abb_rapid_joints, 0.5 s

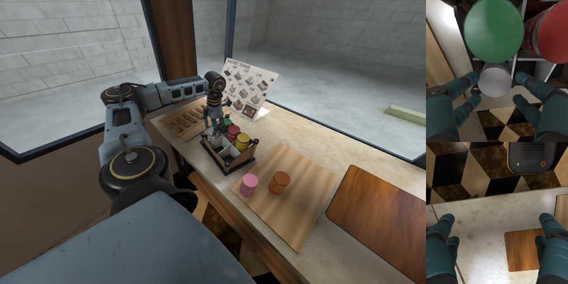R joints 9 122 16 116 -50 96 121, 343 -328 334, 0 0 -100, 0 100 0, 112, tips 19 -66 131, 19 66 131, -19 66 131, -19 -66 131. L joints 85 90 -85 98 -91 90 -86, 404 499 124, 0 1 -100, -8 -100 -1, 47, tips 19 32 130, 19 -31 131, -19 -32 130, -19 32 130. Torso joints 619. Base. Head 55 45. Camera 99 68 561, 40 58 -71, 82 -57 0
T_ROB_R: MoveAbsJ [9.4,122.2,16.0,116.4,-49.6,96.4,120.8], vmax, fine, tool0;
T_ROB_R: g_MoveTo 111.7;
T_ROB_R: Set_thumb [18.6,-65.9,131.2];
T_ROB_R: Set_index [18.6,65.7,131.2];
T_ROB_R: Set_middle [-18.6,65.7,131.2];
T_ROB_R: Set_ring [-18.6,-65.7,131.2];
T_ROB_L: MoveAbsJ [84.8,90.0,-85.1,98.0,-90.7,90.0,-86.4], vmax, fine, tool0;
T_ROB_L: g_MoveTo 46.9;
T_ROB_L: Set_thumb [18.9,31.8,130.0];
T_ROB_L: Set_index [18.6,-31.3,130.7];
T_ROB_L: Set_middle [-18.6,-31.5,130.4];
T_ROB_L: Set_ring [-18.6,31.9,130.4];
Set_torso [618.7];
Set_base [0.0,0.0,0.0];
Set_head [55.0,45.0];

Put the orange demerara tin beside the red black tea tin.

T_ROB_L: MoveAbsJ [94.4,77.7,-86.1,108.5,-86.6,97.9,-62.5], vmax, fine, tool0;
T_ROB_L: g_MoveTo 49.6;
T_ROB_L: Set_thumb [18.9,32.8,131.0];
T_ROB_L: Set_index [18.6,-32.5,130.8];
T_ROB_L: Set_middle [-18.6,-33.5,131.0];
T_ROB_L: Set_ring [-18.6,33.0,131.4];
Set_base [0.1,0.0,0.0];
